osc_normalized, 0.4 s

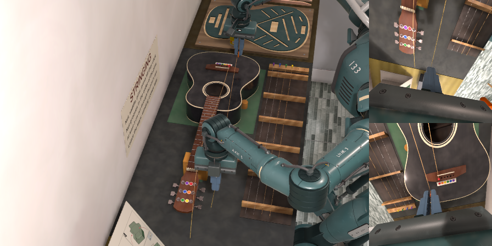R 487 -343 857, 1 1 -100, 100 -1 1, 5. L 450 322 878, -1 6 -100, -100 -4 1, 0. Base. Camera 284 1339 2086, 17 -71 -69, -98 -22 -2

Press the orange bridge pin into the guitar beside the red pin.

[0.223, 0.117, -0.115, 0.000, 0.000, 0.000, 1.00, 0.183, 0.104, -0.090, 0.024, 0.001, 0.017, 1.00, 0.000, 0.000, 0.000]
